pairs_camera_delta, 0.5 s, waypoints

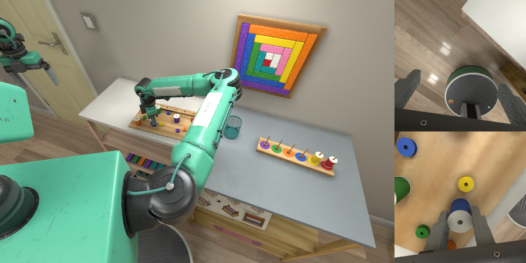R -233 -58 957, -3 63 78, 40 72 -57, 30. L -635 -194 733, -2 63 77, 98 -12 13, 110. Base. Camera 753, 2 -63 -77

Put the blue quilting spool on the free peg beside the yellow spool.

R: position x=+25 y=-48 z=-69 grip=-4 | L: position x=+0 y=+0 z=+0 rotation rx=+0.1 ry=+0.0 rz=+0.0 | base forward=+0 left=+0 turn_left=+0.0
